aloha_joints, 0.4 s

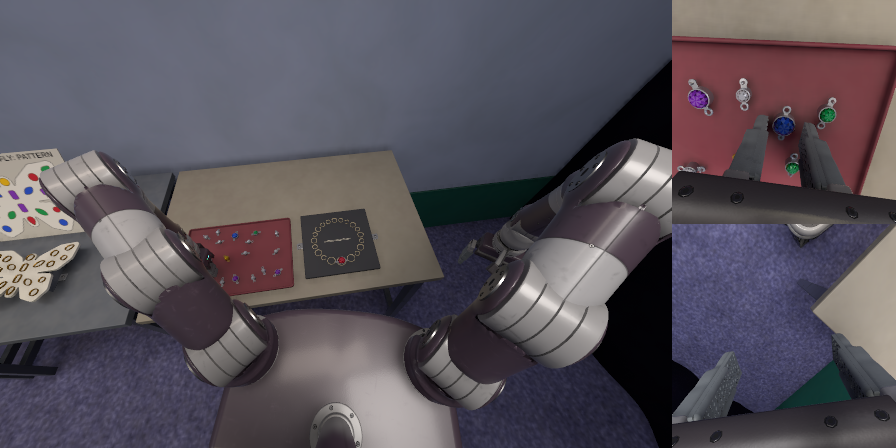R joints 37 19 25 111 0 26 -12, 326 -390 138, 0 0 -100, 43 91 0, 94. L joints 49 40 21 106 0 13 -44, 291 449 34, -1 -1 -100, -8 100 -1, 34. Torso joints 745. Base. Camera 12 5 788, 55 4 -83, 7 -100 0
[0.847, 0.698, 0.375, 1.855, 0.002, 0.223, -0.774, 0.36, 0.651, 0.325, 0.434, 1.933, 0.006, 0.455, -0.217, 1.00, 0.745, 0.000, 0.000, 0.000]

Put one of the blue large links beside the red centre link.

[0.850, 0.733, 0.387, 1.834, -0.001, 0.197, -0.765, 0.36, 0.651, 0.325, 0.434, 1.933, 0.006, 0.455, -0.217, 1.00, 0.745, 0.000, 0.000, 0.000]
